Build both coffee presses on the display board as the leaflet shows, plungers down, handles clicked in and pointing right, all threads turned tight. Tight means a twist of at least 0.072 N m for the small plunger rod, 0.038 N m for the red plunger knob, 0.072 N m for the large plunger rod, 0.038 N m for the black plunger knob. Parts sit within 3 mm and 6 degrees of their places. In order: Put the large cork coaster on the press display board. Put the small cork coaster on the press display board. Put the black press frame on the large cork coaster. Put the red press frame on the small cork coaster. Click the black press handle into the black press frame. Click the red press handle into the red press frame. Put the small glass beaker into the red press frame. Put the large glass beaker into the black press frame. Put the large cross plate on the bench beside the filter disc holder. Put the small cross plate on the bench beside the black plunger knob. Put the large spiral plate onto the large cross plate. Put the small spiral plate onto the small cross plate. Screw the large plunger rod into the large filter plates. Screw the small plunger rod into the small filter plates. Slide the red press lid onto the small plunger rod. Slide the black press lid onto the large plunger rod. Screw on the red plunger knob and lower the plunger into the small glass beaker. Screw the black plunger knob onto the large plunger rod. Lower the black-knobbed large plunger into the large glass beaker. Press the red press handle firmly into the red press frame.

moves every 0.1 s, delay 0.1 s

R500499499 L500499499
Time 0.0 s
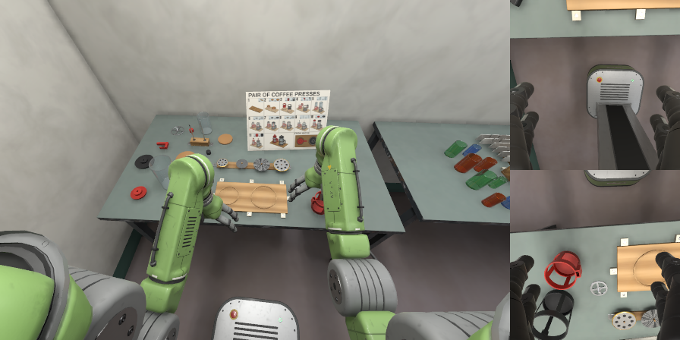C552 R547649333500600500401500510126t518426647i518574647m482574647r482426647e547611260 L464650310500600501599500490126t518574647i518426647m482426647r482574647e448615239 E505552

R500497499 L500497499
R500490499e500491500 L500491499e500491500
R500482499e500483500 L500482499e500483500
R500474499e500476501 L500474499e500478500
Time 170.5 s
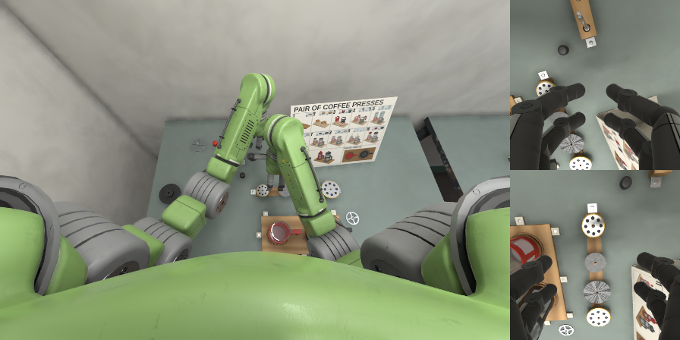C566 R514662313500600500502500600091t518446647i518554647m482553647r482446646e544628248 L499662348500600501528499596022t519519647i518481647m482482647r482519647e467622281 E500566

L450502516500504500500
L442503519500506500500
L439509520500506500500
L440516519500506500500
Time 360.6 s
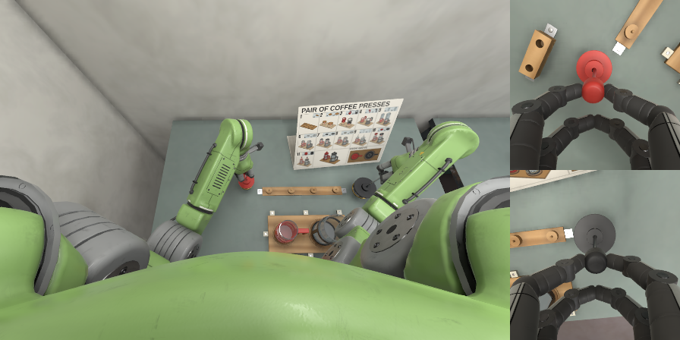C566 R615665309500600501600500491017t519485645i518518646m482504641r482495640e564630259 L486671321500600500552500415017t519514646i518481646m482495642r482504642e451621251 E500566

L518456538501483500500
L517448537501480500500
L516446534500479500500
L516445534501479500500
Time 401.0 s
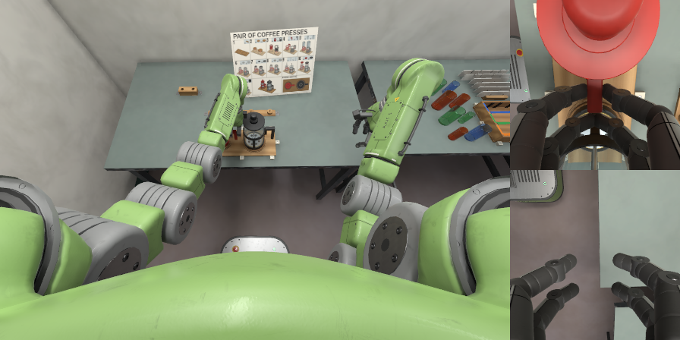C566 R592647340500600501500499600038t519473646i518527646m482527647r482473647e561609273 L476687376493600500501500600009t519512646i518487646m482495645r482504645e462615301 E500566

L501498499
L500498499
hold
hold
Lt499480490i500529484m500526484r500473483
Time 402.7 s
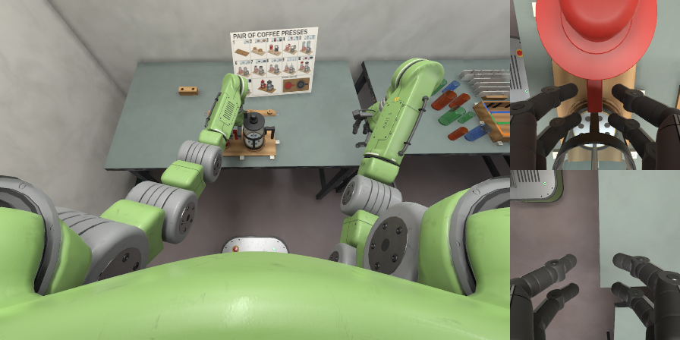C566 R592647340500600501500499600038t519473646i518527646m482527647r482473647e561609273 L476687376493600500502500600035t519525646i518474646m482477647r482524647e462615301 E500566

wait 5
L499497499
L499490499
L499481499
L499469498
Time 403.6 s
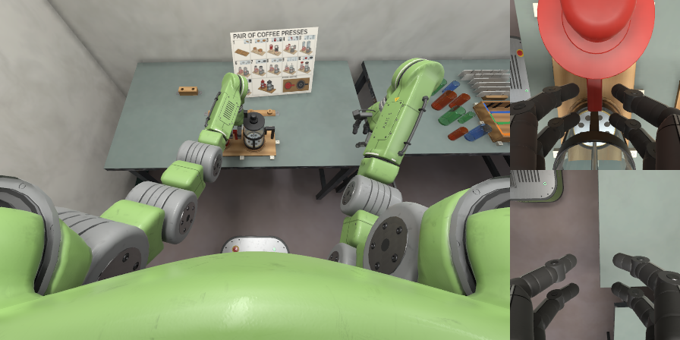C566 R592647340500600501500499600038t519473646i518527646m482527647r482473647e561609273 L476686376493600500502500600034t519525646i518475646m482475646r482525647e462615301 E500566

L500460498
L499455499
L497456499
L486464498500500499500
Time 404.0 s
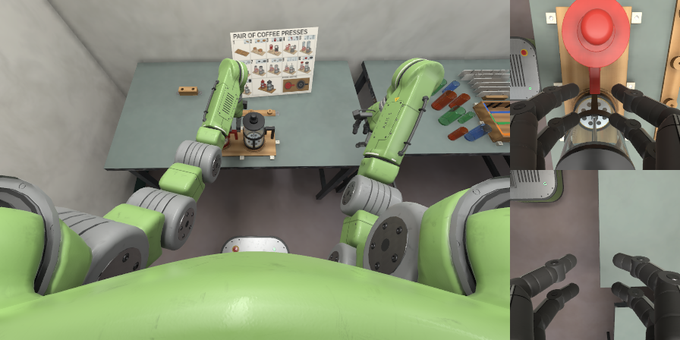C566 R592647340500600501500499600038t519473646i518527646m482527647r482473647e561609273 L476671376493600501502499600034t519525646i518475646m482475646r482525647e462612300 E500566

L474475497499499498500
L462482496499498497500
R498499499500500500500 L457484496500498496500
L458487495500498496500
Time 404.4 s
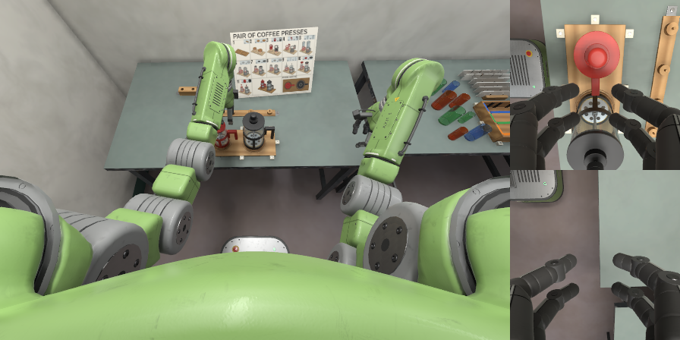C566 R592647340500600501500499600038t519473646i518527646m482527647r482473647e561609273 L467659376496600501501499600034t519525646i518475646m482475646r482525647e457610300 E500566

L465489496499499497500
L479493497
hold
hold
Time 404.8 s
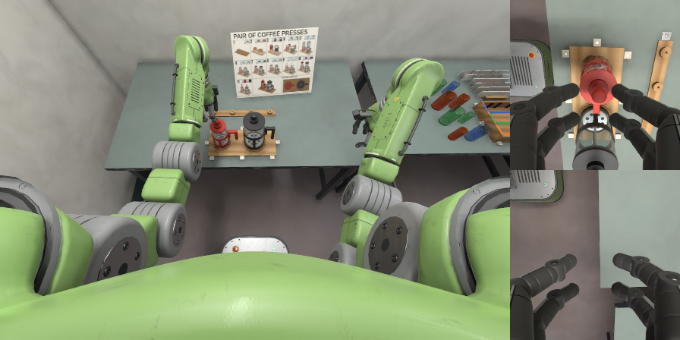C566 R592647340500600501500499600038t519473646i518527646m482527647r482473647e561609273 L454655375500600500500500600034t519525646i518475646m482475646r482525647e451609299 E500566

hold
hold
hold
L484497489
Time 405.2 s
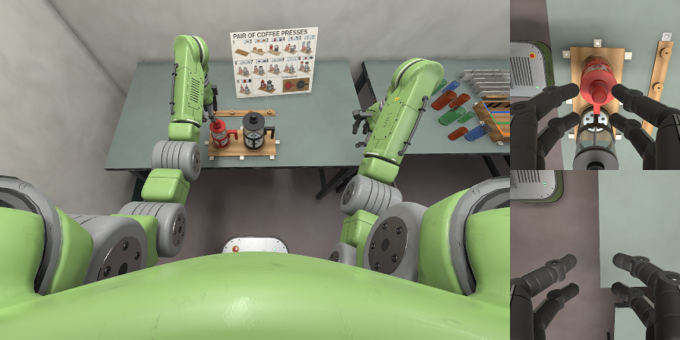C566 R591647340500600501500499600038t519473646i518527646m482527647r482473647e561609273 L454655375500600500500500600034t519525646i518475646m482475646r482525647e450609299 E500566

L469495479
L454493470
R499498498 L446492465
L442492462
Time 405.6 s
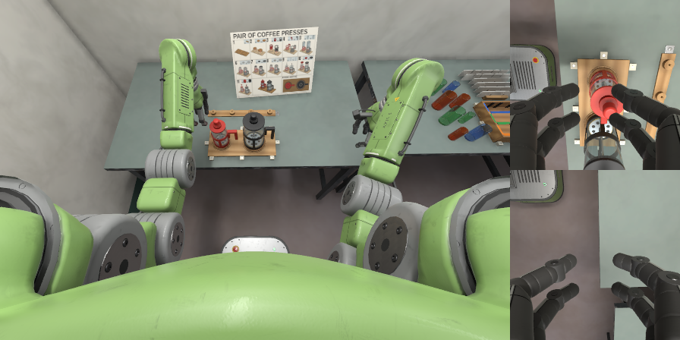C566 R592647340500600501500499600038t519473646i518527646m482527647r482473647e561609273 L443654368500600500500500600034t519525646i518475646m482475646r482525647e446611292 E500566

L442492462
L442491463
L444492464
L452493468
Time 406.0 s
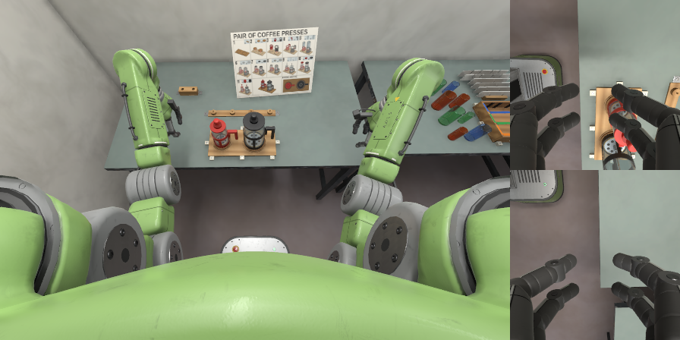C566 R592647341500600501500499600038t519473646i518527646m482527647r482473647e561609274 L420650354500600501500499600034t519525646i518475646m482475646r482525647e438611282 E500566

L463495475500500500500
L479496485
hold
Le500491501
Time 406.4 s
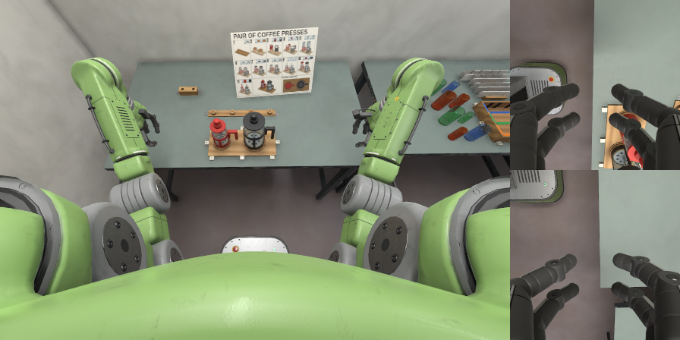C566 R592647341500600501500499600038t519473646i518527646m482527647r482473647e561609274 L404648344501600501500499600034t519525646i518475646m482475646r482525647e433610276 E500566

hold
hold
hold
hold
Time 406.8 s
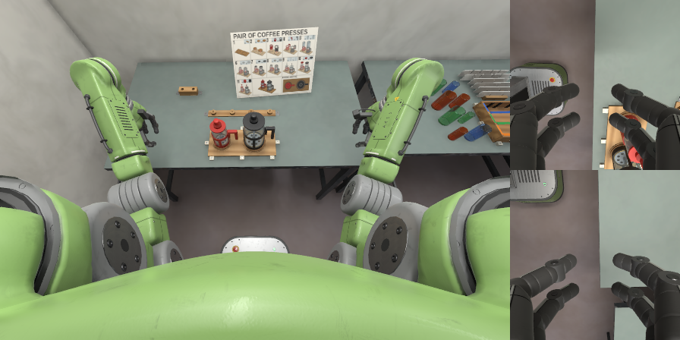C566 R592647341500600501500499600038t519473646i518527646m482527647r482473647e561609273 L404648344500600501500500600034t519525646i518475646m482475646r482525647e433608275 E500566

hold
hold
L500500499
hold
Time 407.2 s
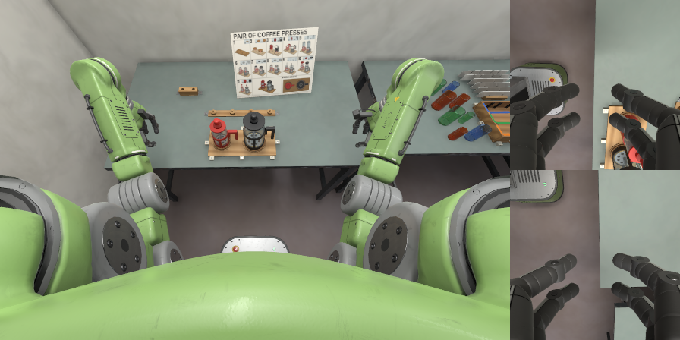C566 R592647341500600501500499600038t519473646i518527646m482527647r482473647e561609274 L404648344500600501500499600034t519525646i518475646m482475646r482525647e433608275 E500566

hold
hold
hold
hold
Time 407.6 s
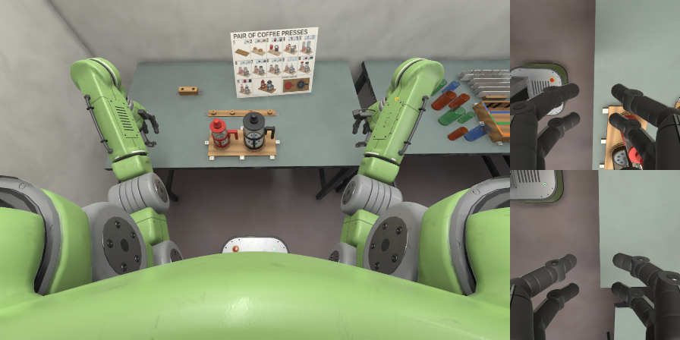C566 R592647341500600501500499600038t519473646i518527646m482527647r482473647e561609273 L404648344500600501500499600034t519525646i518475646m482475646r482525647e433608275 E500566

done
